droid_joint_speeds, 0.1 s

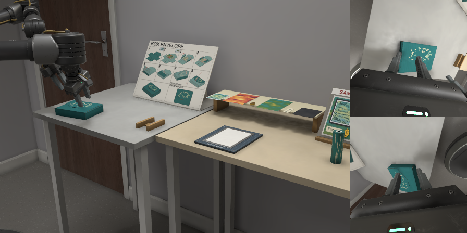R joints 89 22 -93 110 -63 -17 46, 523 -35 100, 26 38 -89, -73 -53 -44, 43. L joints 103 33 -110 134 -70 -28 44, 482 190 113, 44 -11 -89, 50 -79 35, 39. Torso joints 694. Base. Camera 220 -1683 576, 37 87 -33, 91 -41 -3

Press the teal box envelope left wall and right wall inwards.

[-0.02, -0.33, -0.01, -0.83, 0.10, 0.25, -0.31, 0.73, 0.21, -0.34, -0.63, 0.19, 0.20, -0.24, 0.61, 0.95, -0.071, 0.000, 0.000, 0.00]
